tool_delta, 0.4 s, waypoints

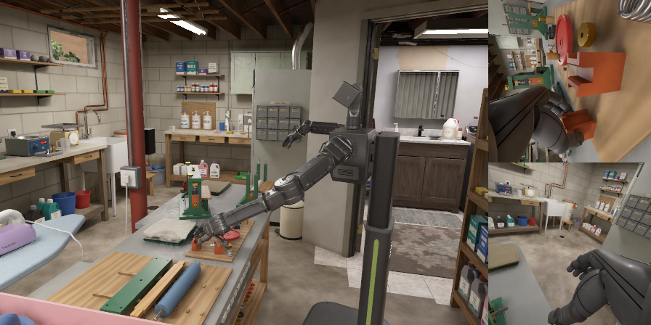R 290 355 2285, -46 88 -10, -34 -7 94, 64, tips 13 1 104, 18 77 106, 3 78 106, -10 78 102, -23 77 91. L -183 624 1333, -70 71 11, -16 0 -99, 24, tips 14 -21 104, 18 -58 105, 3 -57 104, -11 -57 102, -23 -55 92. Base. Camera 667, 0 20 98, 100 -2 0

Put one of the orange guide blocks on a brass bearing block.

R500500500500500500499t500500500i500500500m500500500r500500500l499503499 L473501473500500500485t501482494i499512497m500505498r500504499l500501500 B500500500
